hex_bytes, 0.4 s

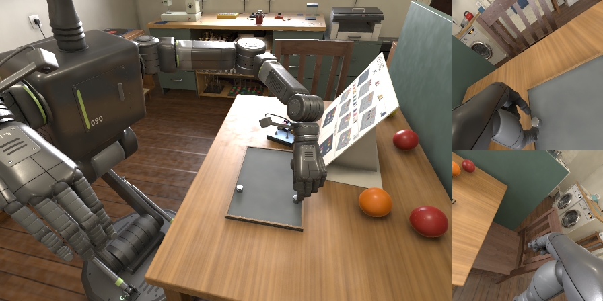R -209 271 227, 0 100 0, 87 0 -50, 96, tips 15 -12 123, 21 106 124, 4 106 125, -13 107 122, -28 104 102. L 172 518 498, 0 100 0, 1 0 100, 14, tips 15 -27 125, 15 -67 126, 7 -44 74, -10 -40 66, -22 -39 59. Camera 560, -2 60 80, 100 4 0

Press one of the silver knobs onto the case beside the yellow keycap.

8018018008008008000008008008008008008008008008008008008008008008007FA7FE873800800800DBE800800800800800800800800800800800800800800800
